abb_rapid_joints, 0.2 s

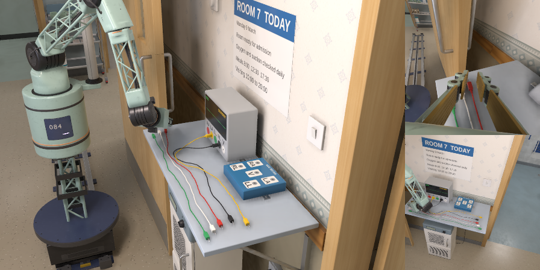R joints -27 54 109 50 69 15, 431 472 57, -75 42 -51, 49 87 0, 26. Torso joints 214. Camera 2124 82 883, -84 28 -46, 33 94 -2
MoveAbsJ [-26.7,54.0,109.2,49.7,69.3,14.7], vmax, fine, tool0;
g_MoveTo 25.8;
Set_torso [214.4];

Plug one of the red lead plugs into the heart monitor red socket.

MoveAbsJ [-24.0,52.7,116.2,60.2,64.7,11.1], vmax, fine, tool0;
